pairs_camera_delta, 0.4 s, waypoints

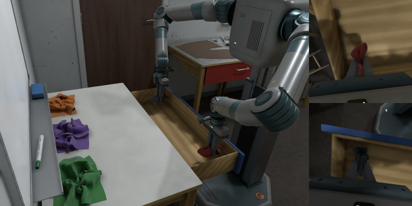R 33 -23 1576, -5 87 49, 43 46 -78, 20. L 270 233 1146, -5 87 49, -43 -46 78, 18. Base. Camera 1469, 5 -87 -49

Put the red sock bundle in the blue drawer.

R: position x=+0 y=+19 z=+11 rotation rx=-0.1 ry=+0.0 rz=+0.1 grip=-1 | L: position x=-1 y=+18 z=+11 rotation rx=+0.0 ry=-0.1 rz=+0.2 grip=-1 | base forward=+0 left=+0 turn_left=+0.0
